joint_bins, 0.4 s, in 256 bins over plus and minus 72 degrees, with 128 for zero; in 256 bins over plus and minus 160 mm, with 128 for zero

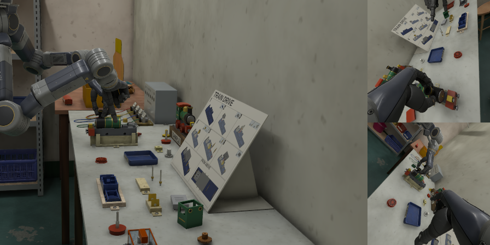R joints 59 33 -45 98 72 -93 -72, 471 -216 201, 30 14 -94, 21 96 21, 72, tips 15 -12 123, 15 106 124, 6 43 74, -10 40 67, -21 39 60. L joints 57 54 -94 106 52 -59 2, 450 99 132, 0 0 -100, -69 73 0, 20, tips 16 -29 124, 24 -65 125, 7 -64 125, -10 -41 59, -22 -41 54. Torso joints 652. Base. Camera 269 -1730 517, 27 94 -22, 96 -27 5

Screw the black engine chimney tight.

128 128 128 128 128 128 128 190 128 128 128 128 128 128 128 128 128 128 128 128 128 128 128 108 103 136 136 59 82 214 64 127 129 128 128 126 128 128 126 128 128 128 131 128 129 131 128 128 128 128
